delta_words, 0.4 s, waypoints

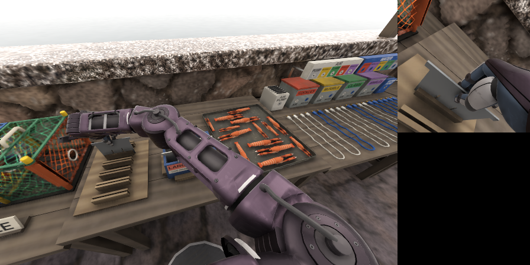R -375 429 382, 0 100 0, -26 0 97, 0, tips 13 33 104, 21 42 105, 5 42 104, -8 33 51, -18 33 46. Base. Head -31 44. Camera 527, 0 69 72, 100 0 0

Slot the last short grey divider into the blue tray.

R up 18 tipaway 0t506538474i492478487m498481487r500500498l501501498 B500500500
